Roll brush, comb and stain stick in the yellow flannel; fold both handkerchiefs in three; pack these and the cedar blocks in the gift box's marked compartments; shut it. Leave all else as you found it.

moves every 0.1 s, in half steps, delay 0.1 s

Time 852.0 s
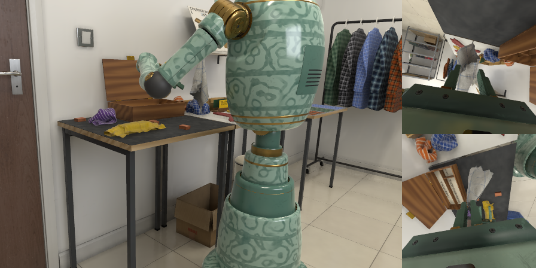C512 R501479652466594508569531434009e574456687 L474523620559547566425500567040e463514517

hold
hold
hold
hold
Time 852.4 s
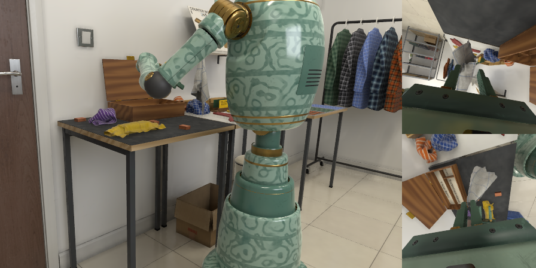C512 R501479652466594508569531434009e574456687 L474523620559547566425500567040e463514517

hold
hold
hold
hold
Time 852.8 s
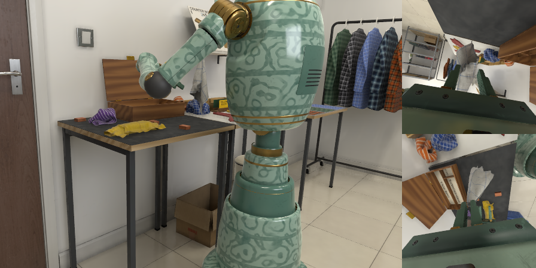C512 R501479652466594508569531434009e574456687 L474523620559547566425500567040e463514517

hold
hold
hold
hold
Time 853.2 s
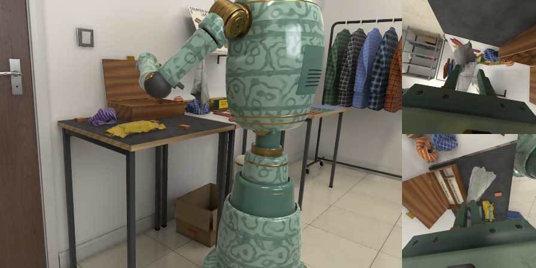C512 R501479652466594508569531434009e574456687 L474523620559547566425500567040e463514517

hold
hold
hold
hold
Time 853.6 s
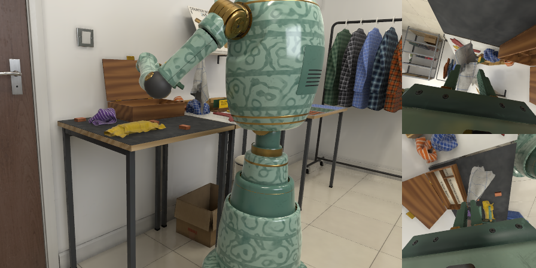C512 R501479652466594508569531434009e574456687 L474523620559547566425500567040e463514517

hold
hold
hold
hold
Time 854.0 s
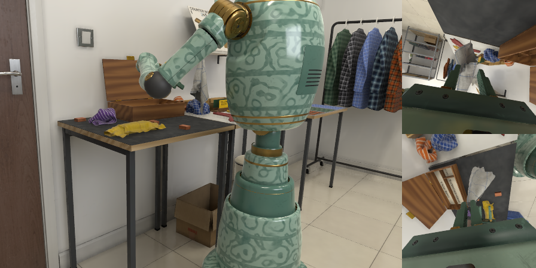C512 R501479652466594508569531434009e574456687 L474523620559547566425500567040e463514517

hold
hold
hold
hold
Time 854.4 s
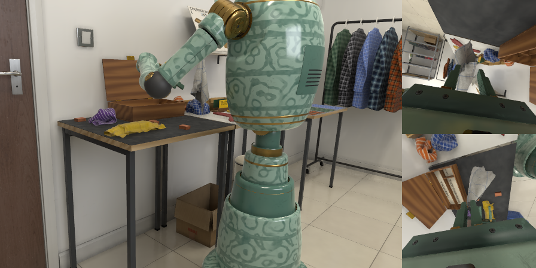C512 R501479652466594508569531434009e574456687 L474523620559547566425500567040e463514517

hold
hold
hold
hold
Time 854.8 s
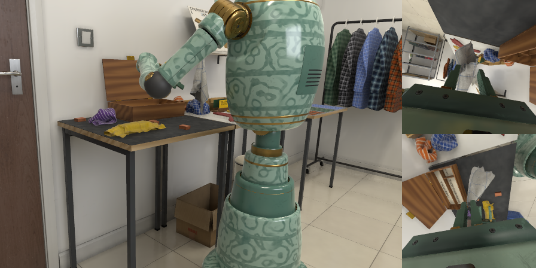C512 R501479652466594508569531434009e574456687 L474523620559547566425500567040e463514517

hold
hold
hold
hold
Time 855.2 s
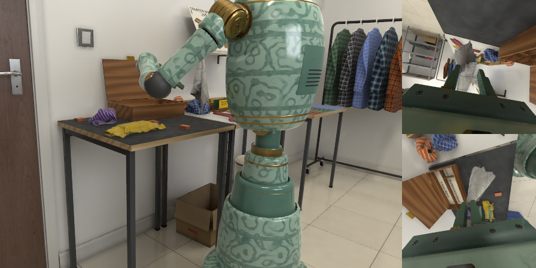C512 R501479652466594508569531434009e574456687 L474523620559547566425500567040e463514517

hold
hold
R500498500498504501500 L502500499500498500500
R497498499498512501500 L504500500502496499500
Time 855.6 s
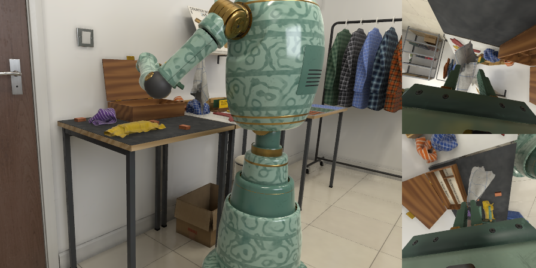C512 R501479652466594508568531434009e574456687 L474523620559547566425500567040e463514517

R497498499496520500500 L506498498502494499500
R497496499496524500500 L506498498502492499500
R496496500496526500500e491490496 L506498498502492499500
R496496500494526502500 L509498499502492499500
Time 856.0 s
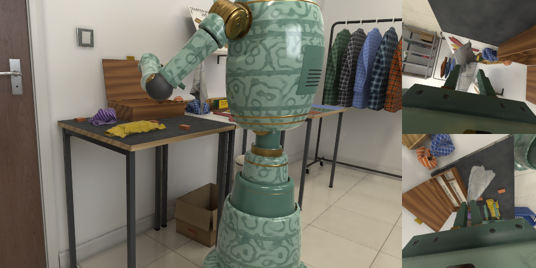C512 R500479652467594511557529423009e573453687 L476523620556546569422500563040e464515515

R497498502494526502500 L508500497502492499500
R497498502496526500500 L508500497502492499500
R497496499496526500500 L508498497503492501500
R497496499494526502500 L506500498503490498500
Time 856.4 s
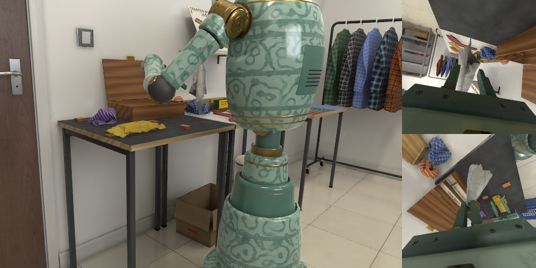C512 R499478653469594513540526412009e572451686 L477523620552544573418500558040e466517512

R496498500494526502500 L507498500503490498500
R497498502496526500500 L509500499502492499500
R498496501496526500500 L508500497502492499500
R497496499494526502500 L508500497502492499500
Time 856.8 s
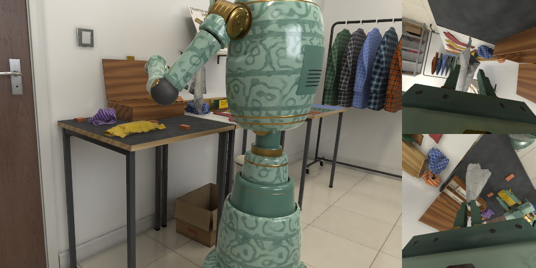C512 R498478653471595515521522405009e571447685 L479523620547542577415500552040e469519510

R496496500494526502500 L508498497502492499500
R496498500496526500500 L507498500502490499500
R497498499496526500500 L507498500502492499500e521514492
R497496499494526502500 L508498497503492498500e521514492
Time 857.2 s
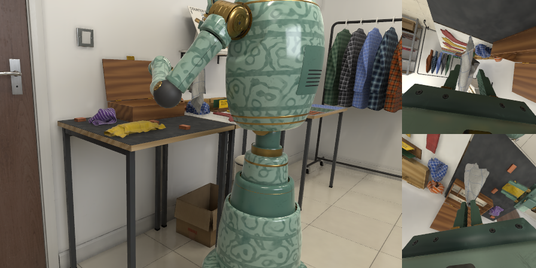C512 R497478653474595517501518402009e570443684 L480523620542541581411500546040e472520507

R498498501494526502500 L508498497503492498500
R497498502496526500500 L508500497502492499500
R496496500496526500500 L509500499502492499500
R497496499494526502500e491492494 L506500498502490499500
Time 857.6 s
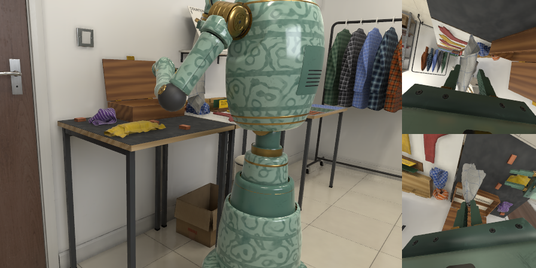C512 R496477653477596518481514403009e569439683 L482523619537539584409500540040e476523505

R499498498496522500500 L506498498502492499500
R498498501496518500500 L506500498502494499500
R498498501498514501500 L504500500
R499498498498510501500 L504500500500496500500
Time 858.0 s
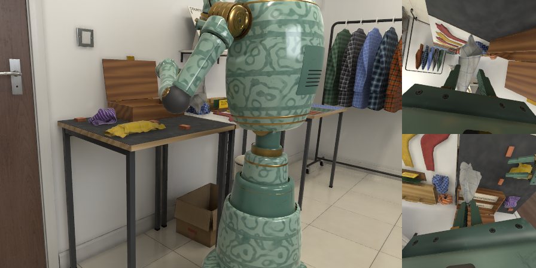C512 R496477654479596518465510407009e568437682 L483523619533538587406501535040e479524504

R499498498498506501500
hold
hold
hold
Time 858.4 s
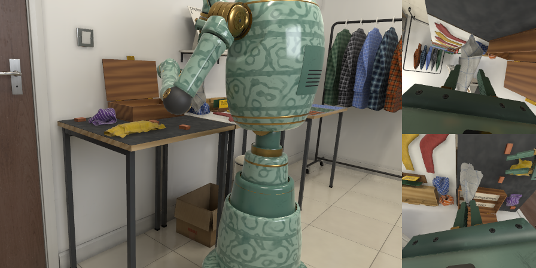C512 R495477653479596518461509408009e567437681 L483523619532538587406501534040e480525504

hold
hold
hold
hold
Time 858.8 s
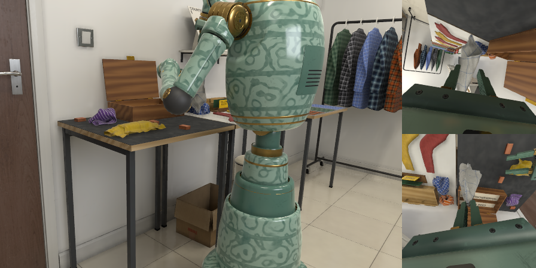C512 R495477653479596518462509408009e567437681 L483523619532538587406501534040e480525504

hold
hold
hold
hold
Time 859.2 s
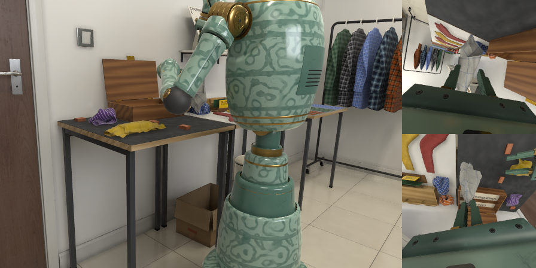C512 R495477653479596518462509408009e567437681 L483523619532538587406501534040e480525504

hold
R502500499500506500500
R500500500498514501500 L503498501501498502500
R498498501497520502497 L504498502503494501500
R499498503497526502500 L504498502502492499500
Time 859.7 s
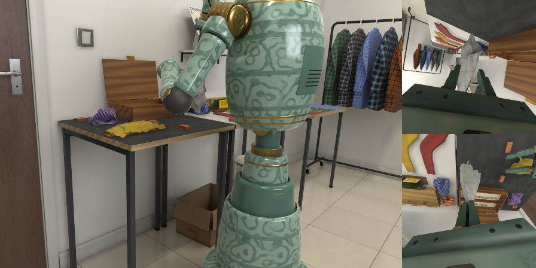C512 R495477653480596519457508410003e567436681 L483523619531538587406500533040e480525504

R499498503498528504500 L504500502500492500500
R498498501496528505500 L504500502500494500500
R498498501495528503500 L505498504500494500500
R498500501495530503504 L503498505500492500500
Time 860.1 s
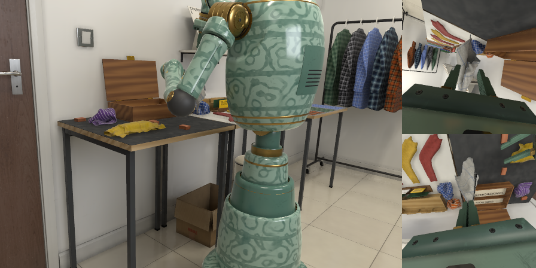C512 R495477654481596520439505421002e567433680 L484523620526537589404500528040e483527504

R500500500496530505500 L504500502500492500500
R498498501496528505500 L504500502502494499500
R498498501497528502500 L504498502502494499500
R498498501497528502500e498494497 L504500502500492500500
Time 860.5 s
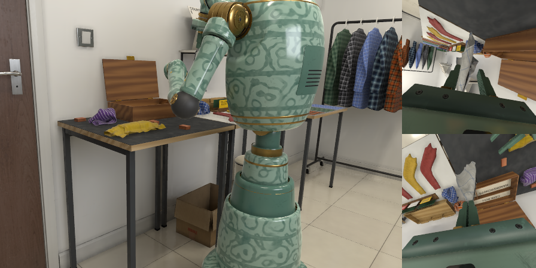C512 R494477654483596520423500436002e567430679 L485523621521536591403500523040e487529504

R498500501496528505500 L504500502501492502500
R501500502496530505500 L505498504501492502500
R501498502498530504500 L502498503500492500500
R498498501497528502500 L504500502500494500500
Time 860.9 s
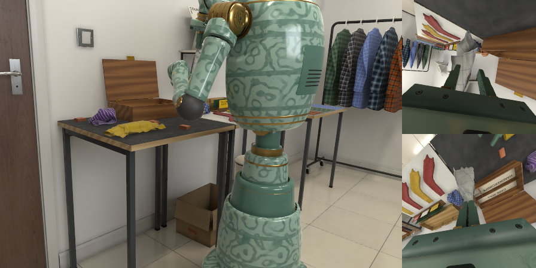C512 R494477655485597521411496455002e566428677 L485523622516536592401500517040e491530505

R497500499495528503500 L504500502500494500500
R498500501496528505500 L504498502502492499500
R501498502499528506500 L505498504502492499500
R500498500500528504500 L504500502500494500500
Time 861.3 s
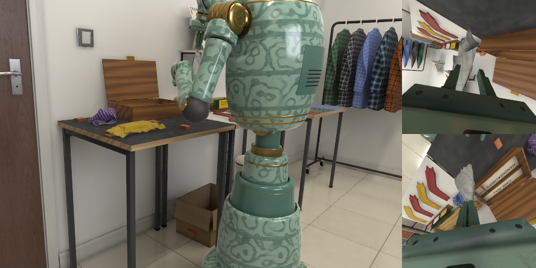C512 R494477655487597521403493476002e566425676 L486523622511535593401500512040e495532506

R498500501499530503500 L504500502500494500500
R498498501498530504500 L502500503500492500500
R500498500498528504500 L504500502500492500500
R500500500498528504500 L506498501501494502500
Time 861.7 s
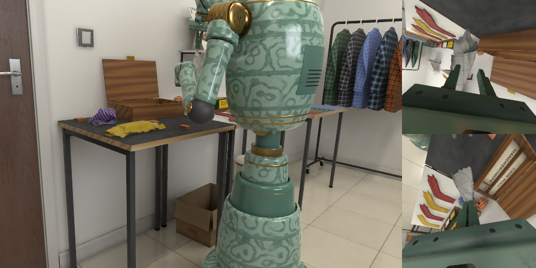C512 R493477655489597523401489498002e565422674 L487523623506535593400500506040e500534508

R500500500499528506500 L504498502501494502500
R500498500499528506500 L502500503502492499500
R500498500498530504500 L505500504502492499500
R500498500498528504500e498476482 L505498504500494500500
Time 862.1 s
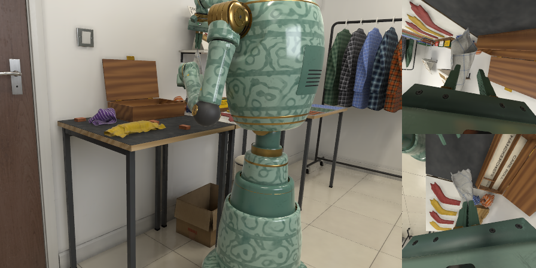C512 R493477656491597524403486520002e565419672 L487523624501534594400500501040e505535509

R500500500499524503500e501470478 L504500502500494500500
R498500501499520503500 L503500501500494500500
R500498500499516503500e499484487 L503500501500496500500
R501498502499512503500 L503498501500498500500
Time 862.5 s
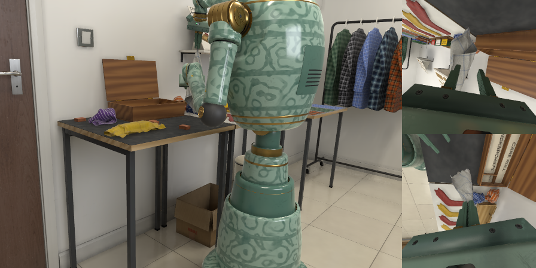C512 R493477656493597524409484538002e564415668 L488523624496534594400500496040e510536510

R500498500
R500500500500502500500 L500500500
hold
hold
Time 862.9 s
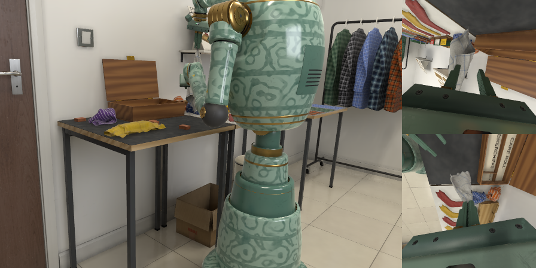C512 R493477656493597524412483543002e564413667 L488523625495534594400500495040e511536511

hold
hold
hold
hold
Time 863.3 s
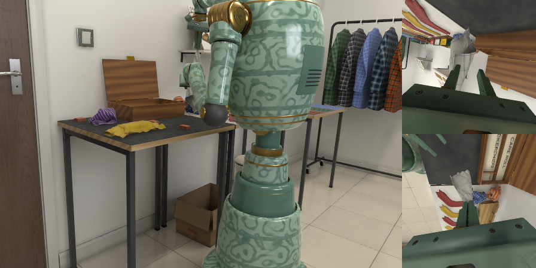C512 R493477656493597524412483543002e564413667 L488523625495534594400500495040e511536511

hold
hold
Le479498492
Re501494494 Le446490482
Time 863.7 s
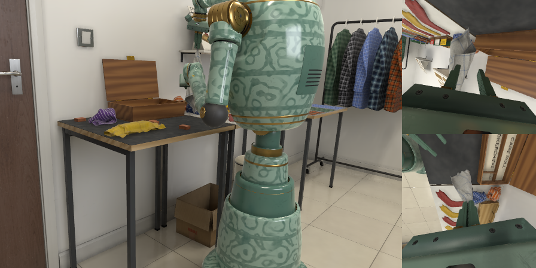C512 R493477656494597524411483543002e564413667 L488523625495534594400500495040e511536511

L500498500e430484478
R501498497 Le426480480
L502498499500500500490e434478485
R493498500499504498500 L501498502500496500500e469490496
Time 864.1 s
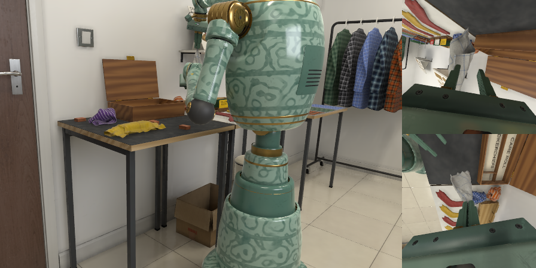C512 R493477656494597524411483543002e564412666 L488523625495534594400500495040e497533507

R481498500501506497500 L499500506503490501500e511506507
R469498500502508496500 L495500510503484501500
R460498499501512494500 L493498511500478500500
R456498502501514494500 L493500511500474500500
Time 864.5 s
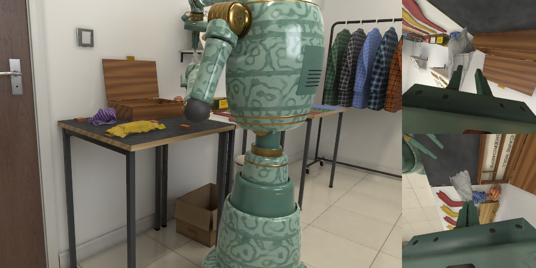C512 R489476656497597525413485547002e559413663 L487523626488533594401500487030e497533508

R454498503501514494500e447508458 L494500513503474501500
R454496503501514494500 L494498513503474501500
R453496501501514494500 L494498513501476502500
R460496499501512494500 L493500511501478502500
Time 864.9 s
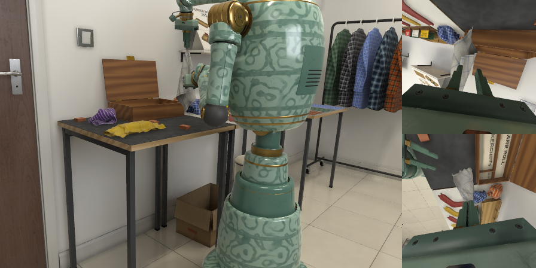C512 R479476656505597525418490556002e548415654 L486523629470532590405500468030e513537515

R468498501502510496500 L495500510503482501500
R475498502502506499500 L497498507503486501500
R481498500502504499500 L499498503500490500500
R490498499 L501498502500494500500
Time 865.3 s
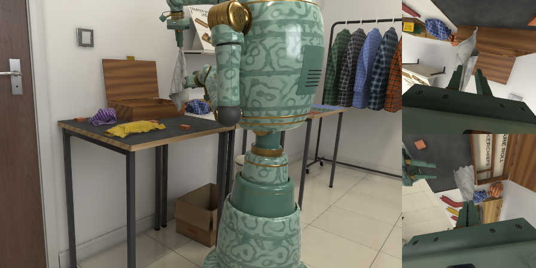C512 R471475656510596525422492562002e538421647 L484523631458531585411500455030e524537521

R497500499500502500500 L500500500
hold
hold
hold
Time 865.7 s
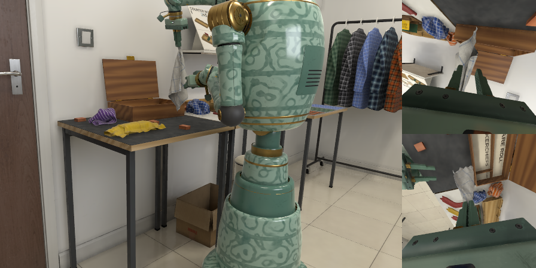C512 R470475656510596525423492563002e536422645 L484523631455531584412500453030e526537522

hold
hold
hold
hold
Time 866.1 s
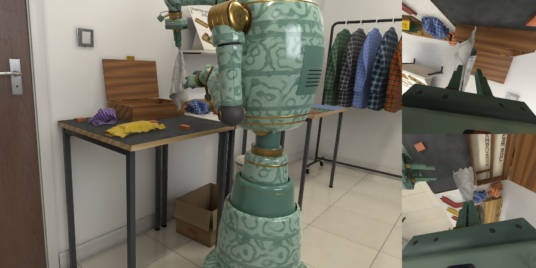C512 R470475656510596525423492563002e536422645 L484523631455531584412500453030e526537522

hold
hold
hold
hold
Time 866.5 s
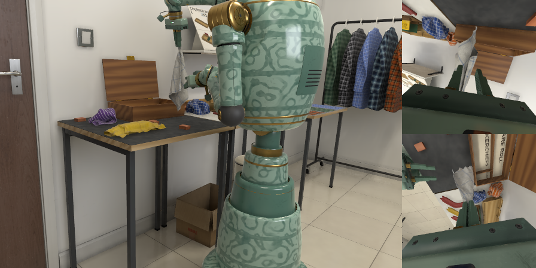C512 R470475656510596525423492563002e537422645 L484523631455531584412500453030e526537522

hold
hold
hold
hold
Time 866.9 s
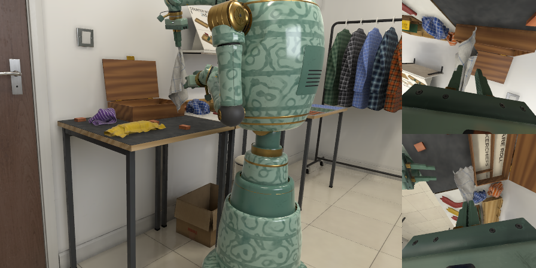C512 R470475656510596525423492563002e537422645 L484523631455531584412500453030e526537522

L498500501500506500492
L492500503500514500500
L488500503503522501500
L485502502503528501500
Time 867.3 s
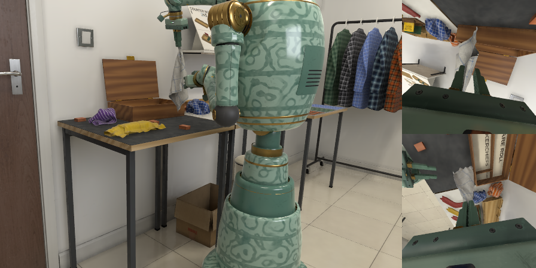C512 R470475656510596525423492563002e537422645 L483523632461530587409500459022e521537521

L482502502503532501500
L483502503502532499500
L485502502502530499500
L485500502503532501500
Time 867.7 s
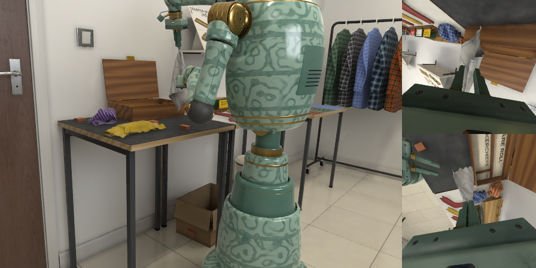C512 R470475656510596525423492563002e537422645 L479524633483529594402501482022e499535514

L485502502501532502500
L486502504501532502500
L488502507503532501500
L489502509502532499500
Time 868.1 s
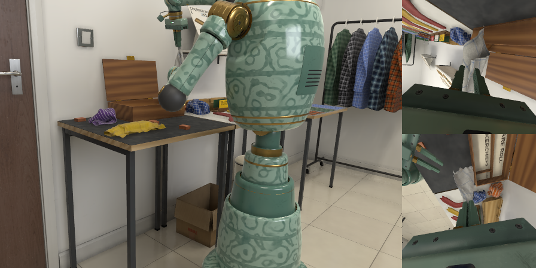C512 R470475656510596525423492563002e537422645 L476524634505527596400500506022e475524510

L491502513502530499500
L494502513502528499500e414404528
L489506512500524500500e438422529
L486504511500518500500e471460525
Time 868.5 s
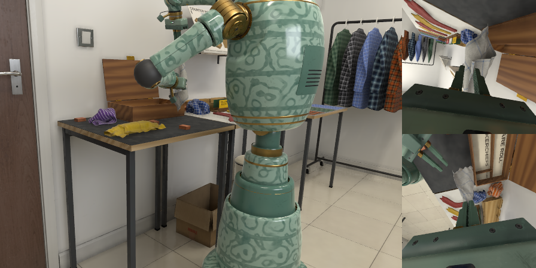C512 R470475656510596525423492563002e537422645 L474525636526526593404500527022e455505513

L493500511500518500500e501504521
R502498499 L499500510502520499500e517528520
L499502510502522499500
L497500511502520499500
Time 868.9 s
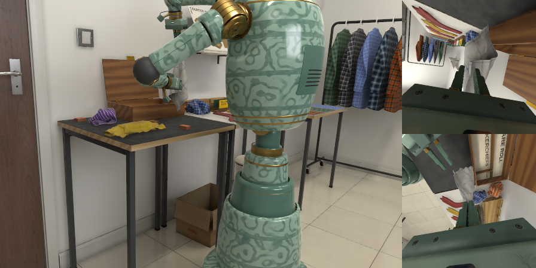C512 R470475656510596525423492563002e536422645 L472525639539525588409500541022e453503518

L498500508502516499500
L499500506502510499500
hold
hold
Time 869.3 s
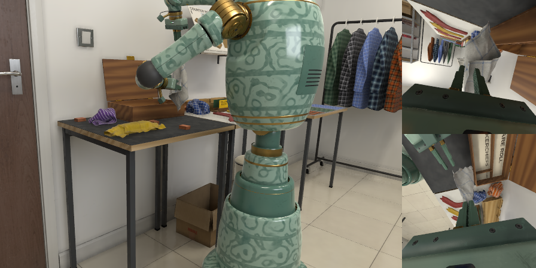C512 R470475656510596525423492563002e537422645 L471525641549524584413500550022e455506523

hold
L504502502
L507504507
L513506513
L515506516
